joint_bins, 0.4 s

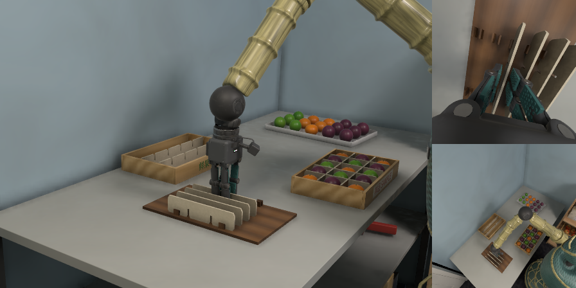R joints 131 -3 36 103 -40 -40 73, 667 102 828, 0 1 -100, 22 97 0, 20. Torso joints 543. Base. Camera 255 1309 1321, 33 -90 -28, -94 -35 3

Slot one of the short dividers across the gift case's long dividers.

128 128 128 128 129 128 128 0 128 128 128 128
